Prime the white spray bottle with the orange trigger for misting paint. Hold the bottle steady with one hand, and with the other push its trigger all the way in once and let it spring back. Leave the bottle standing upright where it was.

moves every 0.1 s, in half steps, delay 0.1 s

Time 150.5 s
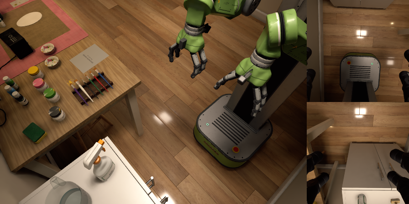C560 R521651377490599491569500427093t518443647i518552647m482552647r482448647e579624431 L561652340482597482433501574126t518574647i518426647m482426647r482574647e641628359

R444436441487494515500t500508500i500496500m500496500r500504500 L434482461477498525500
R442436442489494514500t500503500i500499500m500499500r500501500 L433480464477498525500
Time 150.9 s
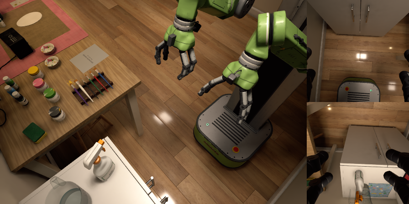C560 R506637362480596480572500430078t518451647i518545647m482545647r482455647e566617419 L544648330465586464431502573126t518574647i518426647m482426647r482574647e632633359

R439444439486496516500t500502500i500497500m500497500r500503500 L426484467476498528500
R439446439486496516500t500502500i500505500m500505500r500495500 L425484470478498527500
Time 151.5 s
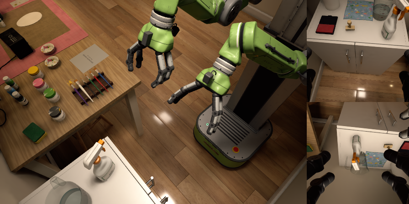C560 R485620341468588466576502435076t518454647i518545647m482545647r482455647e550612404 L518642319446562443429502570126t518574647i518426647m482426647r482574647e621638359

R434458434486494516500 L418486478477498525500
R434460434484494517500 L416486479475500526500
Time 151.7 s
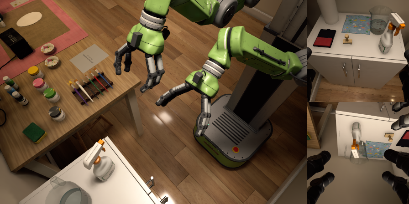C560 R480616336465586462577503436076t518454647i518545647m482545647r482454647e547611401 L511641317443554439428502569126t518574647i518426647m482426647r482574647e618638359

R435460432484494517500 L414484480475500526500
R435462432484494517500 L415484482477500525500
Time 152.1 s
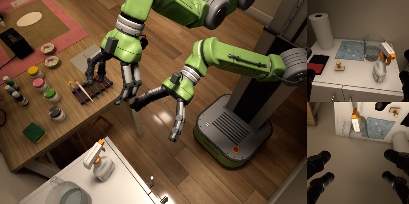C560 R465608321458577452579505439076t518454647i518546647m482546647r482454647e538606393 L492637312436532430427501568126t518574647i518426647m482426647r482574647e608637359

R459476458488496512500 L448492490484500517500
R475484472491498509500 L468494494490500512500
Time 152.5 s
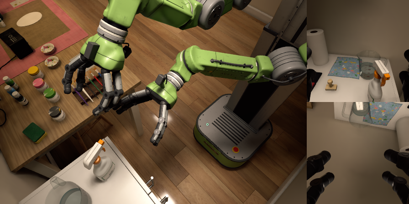C560 R456603312454571447580507440076t518454647i518546647m482546647r482454647e533601389 L480635310434518427426500567126t518574647i518426647m482426647r482574647e599634359

R504498500
hold
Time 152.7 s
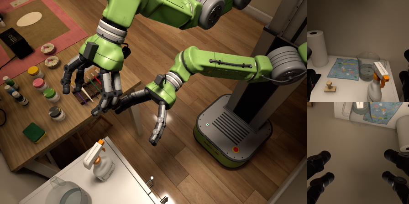C560 R456603312454571446580507440076t518454647i518546647m482546647r482454647e533601389 L480635310434517427426500567126t518574647i518426647m482426647r482574647e599635359

hold
hold
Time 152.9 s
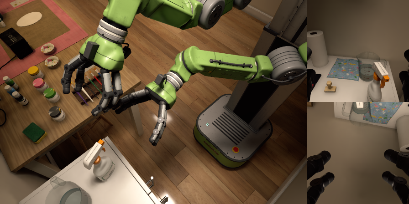C560 R456603312454570446580507440076t518454647i518546647m482546647r482454647e533601389 L480635310434517427426500567126t518574647i518426647m482426647r482574647e599635359

hold
R507498501e496508496 L506498499e497496499
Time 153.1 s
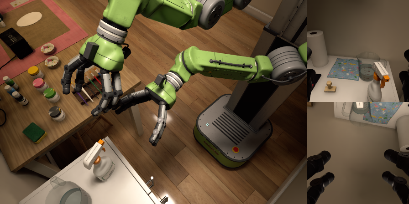C560 R456603312454570446580507440076t518454647i518546647m482546647r482454647e533601389 L480635310434518427426500567126t518574647i518426647m482426647r482574647e599635358

R507498501
hold
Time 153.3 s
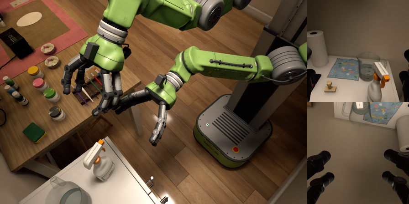C560 R456603312454571446580507440076t518454647i518546647m482546647r482454647e533603389 L481635310434518427426500567126t518574647i518426647m482426647r482574647e599634358

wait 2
Re500498500 Le497498499
R503504501 L503504501
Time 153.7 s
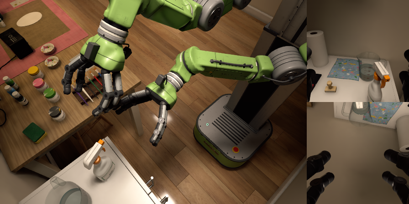C560 R456603312454570446580507440076t518454647i518546647m482546647r482454647e533603389 L481635310434518427426500567126t518574647i518426647m482426647r482574647e599634358

R503516501e497516499 L503514501e497514499
R504526500e496530497 L504526500e497528499
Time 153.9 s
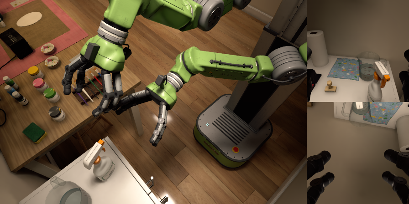C560 R456604312454570446580507440076t518454647i518546647m482546647r482454647e533603389 L481635310434517427426500567126t518574647i518426647m482426647r482574647e599634358

R504536500e496540497 L504538498e497540499
R502544499e497544499 L502544499e495548498
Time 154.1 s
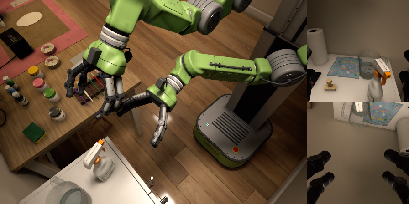C560 R456609312454570446580507440076t518454647i518546647m482546647r482454647e533608389 L481640310434518427426500567126t518574647i518426647m482426647r482574647e599640358

R503554501e500552500 L502552499e497550499
R503556501e501554502 L503556501e497548499
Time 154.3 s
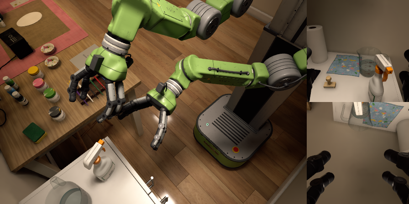C560 R456613312454570446580507440076t518454647i518546647m482546647r482454647e533611389 L481645310434518427426500567126t518574647i518426647m482426647r482574647e599643358

R504552500e500550500 L503552501e499546498
R504544500e499546498 L503544501e497544499
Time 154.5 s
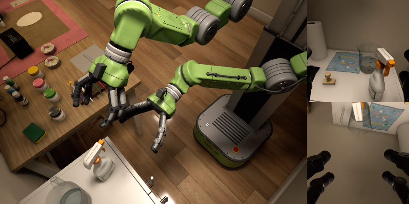C560 R456620312454570446580507440076t518454647i518546647m482546647r482454647e533617389 L481651310434518427426500567126t518574647i518426647m482426647r482574647e599648358

R504542500e497544499 L504540500e497544499
R503542501e497542499 L504542500e497544499
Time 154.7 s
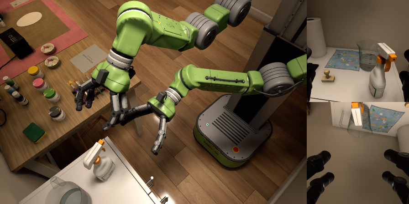C560 R456625312454570446580507440076t518454647i518546647m482546647r482454647e533622389 L481656310434517427426500567126t518574647i518426647m482426647r482574647e599653358

R503542501e497542499 L503542501e497544499
R503544501e500544500 L503544501e497544499
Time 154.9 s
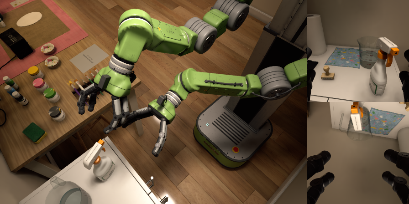C560 R456630312454570446580507440076t518454647i518546647m482546647r482454647e533627389 L481661310434518427426500567126t518574647i518426647m482426647r482574647e599658358

R504544500e499544498 L503544501e497544499
R504540500e499542498 L502540499e497542499
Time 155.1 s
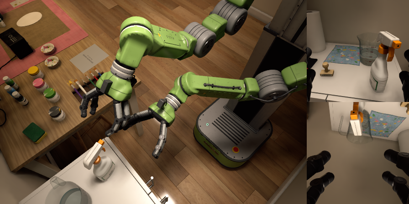C560 R456636312454570446580507440076t518454647i518546647m482546647r482454647e533634389 L481667310434518427426500567126t518574647i518426647m482426647r482574647e599665358

R504540500e497542499 L502540499e497542499
R503540501e497542499 L504542500e497542499
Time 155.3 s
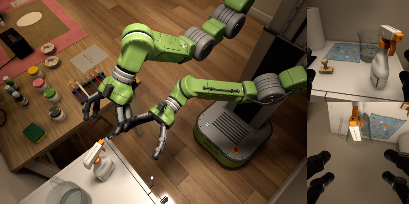C560 R456640312454570446580507440076t518454647i518546647m482546647r482454647e533639389 L481671310434517427426500567126t518574647i518426647m482426647r482574647e599670358

R503542501e497542499 L504542500e497542499
R503540501e497540499 L503540501e497542499
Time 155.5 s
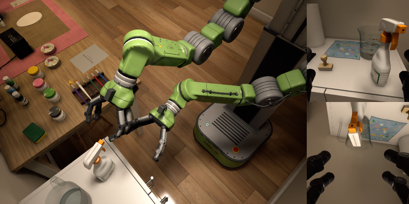C560 R456645312454570446580507440076t518454647i518546647m482546647r482454647e533644389 L481676310434518427426500567126t518574647i518426647m482426647r482574647e599675358

R504540500e499540498 L503538501e497542499
R504534500e496538497 L503534501e497540499
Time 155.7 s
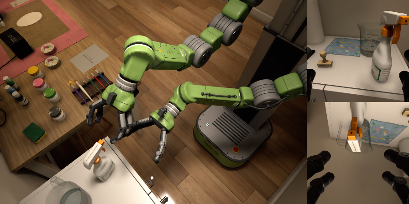C560 R456650312454570446580507440076t518454647i518546647m482546647r482454647e533648389 L481681310434518427426500567126t518574647i518426647m482426647r482574647e599679358

R503524501e496530497 L502526499e495534498
R503512501e496516497 L502514499e497520499
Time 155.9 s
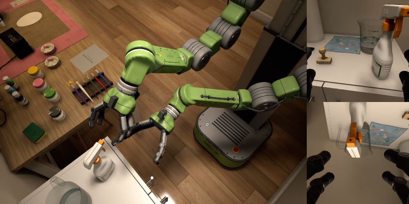C560 R456653312454571446580507440076t518454647i518546647m482546647r482454647e533652389 L481684310434518427426500567126t518574647i518426647m482426647r482574647e599683358

hold
hold
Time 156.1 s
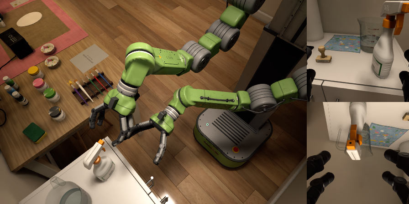C560 R456653312454570446580507440076t518454647i518546647m482546647r482454647e533652389 L481684310434517427426500567126t518574647i518426647m482426647r482574647e599684358

hold
hold
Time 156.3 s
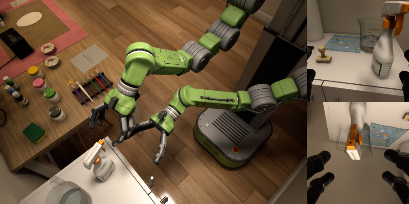C560 R456653312454570446580507440076t518454647i518546647m482546647r482454647e533652389 L481684310434517427426500567126t518574647i518426647m482426647r482574647e599684358

R502500499
R501502497t500504500i500496500m500496500r500504500
R496508493t500505500i500495500m500495500r500505500 L497498499
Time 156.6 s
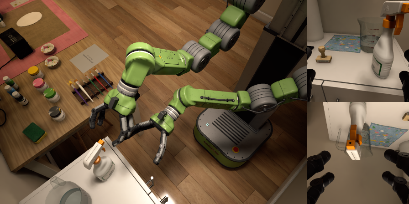C560 R456653312454570446580507440076t518454647i518546647m482546647r482454647e533652389 L481684310434517427426500567126t518574647i518426647m482426647r482574647e599684358

R488518486500498500500t500505500i500495500m500495500r500505500 L492498497
R478532473t500505500i500495500m500495500r500505500 L484496495500498500500
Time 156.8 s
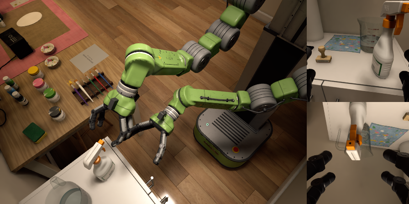C560 R455654311454570446580507441069t518458647i518542647m482542647r482458647e532652388 L480684310434517427426500567126t518574647i518426647m482426647r482574647e598683358

R468542467501498502500t500505500i500495500m500495500r500505500 L476496492
R466546463t500505500i500495500m500495500r500505500 L473496491500498500500
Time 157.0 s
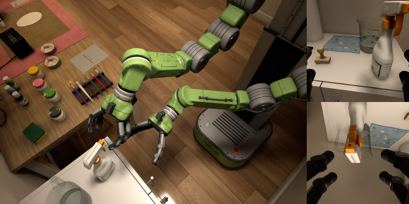C560 R452659307454571446581507441063t518461647i518540647m482540647r482460647e530651386 L478684309434517427426500567126t518574647i518426647m482426647r482574647e595681358

R466546463498498501500t500505500i500495500m500495500r500505500 L476496492
R472542465498498501500t500505500i500495500m500495500r500505500 L478494495500498500500
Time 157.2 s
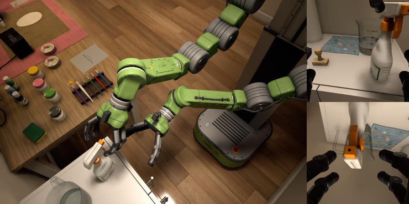C560 R448664303455571446581508442057t518464647i518537647m482537647r482463647e529650385 L474684308435517426425500566126t518574647i518426647m482426647r482574647e592679358

R475536472t500505500i500495500m500495500r500505500 L482494495
R481528476t500505500i500495500m500495500r500505500 L485494496
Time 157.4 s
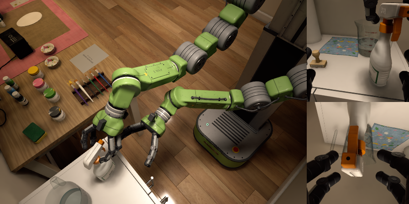C560 R445667301455571446581507442053t518466647i518535647m482535647r482465647e528649384 L472684307435518426425500566126t518574647i518426647m482426647r482574647e590678358

R484522481499498503500t500505500i500495500m500495500r500505500e484498486 L489496496e487488497
R492514488t500505500i500495500m500495500r500505500 L494498496
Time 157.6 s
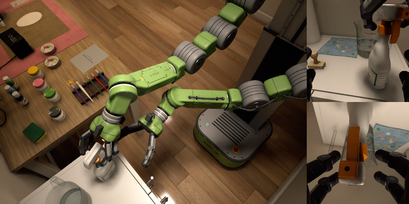C560 R443671298455571445581507442047t518469647i518532647m482532647r482468647e526647383 L470683307435518426424500566126t518574647i518426647m482426647r482574647e588676357

R497506495t500506500i500495500m500495500r500505500
Rt500506500i500495500m500495500r500505500
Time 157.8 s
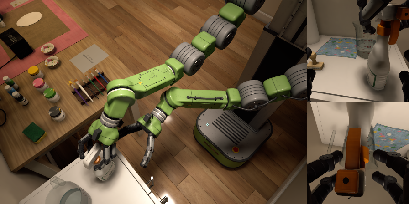C560 R441673296455570445582508443039t518473647i518528647m482528647r482472647e525647381 L469683307435518426425500566126t518574647i518426647m482426647r482574647e587675357

Rt500506500i500495500m500495500r500505500 L503498501
Rt500506500i500495500m500495500r500505500
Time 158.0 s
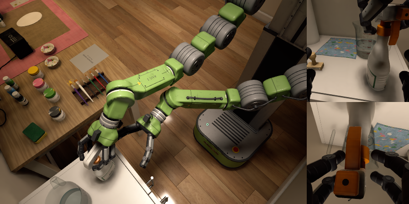C560 R441673296455570445582508443034t518476647i518526647m482526647r482474647e525647381 L469683307435518426425500566126t518574647i518426647m482426647r482574647e587675357

Rt500500499i500495500m500495500r500505500
Ri500499500m500495500r500505500
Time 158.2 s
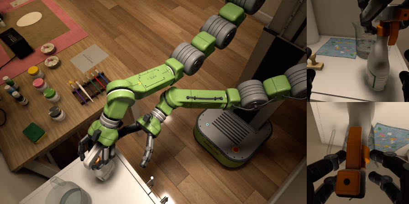C560 R441673296455570445582508443030t518478647i518524647m482523647r482477647e525647381 L469683307435518426425500566126t518574647i518426647m482426647r482574647e587675357

Rm500495500r500505500
Rm500495500r500505500
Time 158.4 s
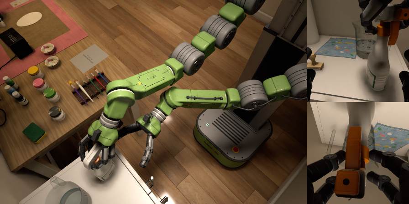C560 R441673296455570445582508443031t518477647i518523647m482520647r482480647e525647381 L469683307435518426425500566126t518574647i518426647m482426647r482574647e587675357

Rt500500501m500498500r500500499 L504498500
Rt500509498i500484495m500486495r500514495
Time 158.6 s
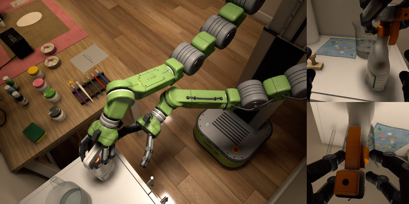C560 R441673296455570445582508443031t518477646i518524647m482518647r482481647e525647381 L469683307435518426425500566126t518574647i518426647m482426647r482574647e587675357

Rt500521492i500469486m500471485r500530485
Rt500530485i500458476m500460475r500542475
